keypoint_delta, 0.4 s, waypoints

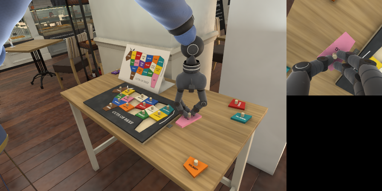R 150 437 605, 0 100 -2, -97 0 26, 2, tips 0 -13 177, 15 14 179, -15 8 177. Base. Camera 529, -5 49 87, 100 10 0

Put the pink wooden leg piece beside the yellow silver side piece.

R356500536488501502496499495t500504498i500494498m500501500 B500500500
